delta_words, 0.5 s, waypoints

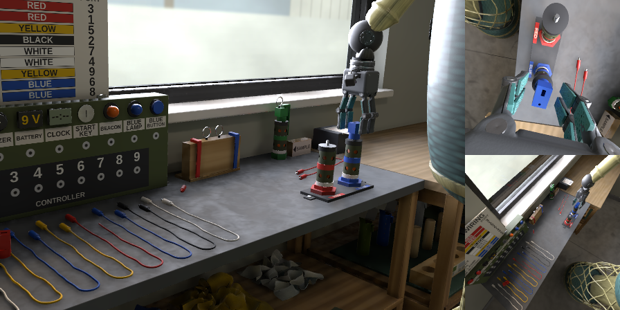R 342 251 1379, -1 100 0, -61 0 79, 61. Base. Camera 423, 1 24 97, 100 -5 0

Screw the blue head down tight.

R left 1 close 60 B500500500
